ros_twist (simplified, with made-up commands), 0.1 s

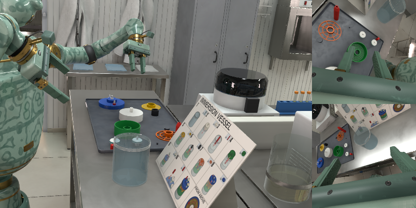R 419 -226 1241, 48 59 -65, 44 -80 -40, 110. L 419 394 1154, 32 -58 -75, -65 -71 27, 40. Base. Camera 900 -1082 1522, -24 92 -31, 96 28 9

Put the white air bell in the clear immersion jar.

right_twist: {linear: {x: 0.000, y: 0.000, z: 0.000}, angular: {x: 0.00, y: 0.00, z: 0.00}}
right_gripper: {position: 0.110}
left_twist: {linear: {x: -0.019, y: 0.169, z: -0.142}, angular: {x: 0.41, y: -0.07, z: -0.03}}
left_gripper: {position: 0.040}
cmd_vel: {linear: {x: 0.000, y: 0.000}, angular: {z: 0.00}}
